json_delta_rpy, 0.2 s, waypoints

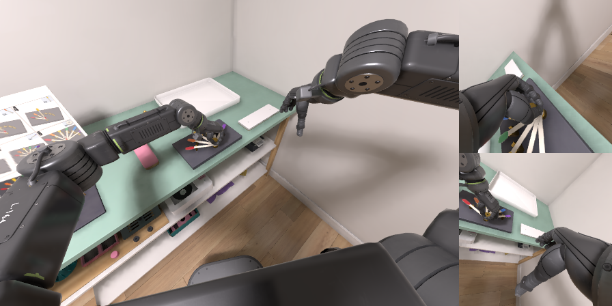R 419 -239 1075, 0 0 -100, 100 0 0, 81, tips 13 -10 103, 18 89 104, 3 90 105, -11 90 102, -24 88 86. L 561 -43 878, -1 0 -100, -37 93 0, 2, tips 13 -33 102, 19 -40 102, 6 -53 105, -8 -36 47, -18 -35 43. Base. Camera 125 -17 1334, 63 -12 -77, -18 -98 0

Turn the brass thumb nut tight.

{"right": {"position": {"x": 1.1, "y": 0.2, "z": -1.1}, "rotation": {"roll": -0.1, "pitch": 0.0, "yaw": 0.0}}, "left": {"position": {"x": 5.7, "y": 2.6, "z": 0.4}, "rotation": {"roll": 0.1, "pitch": -0.5, "yaw": 0.6}, "thumb": {"thumb_x": 4.0, "thumb_y": -27.1, "thumb_z": -13.1}, "index": {"index_x": -2.0, "index_y": 11.0, "index_z": -3.9}, "middle": {"middle_x": -2.1, "middle_y": 21.2, "middle_z": -8.7}, "ring": {"ring_x": -0.1, "ring_y": -0.2, "ring_z": -0.1}, "little": {"little_x": 0.5, "little_y": 0.8, "little_z": 0.6}}, "base": {"forward": 0.6, "left": 0.2, "turn_left": 0.0}}
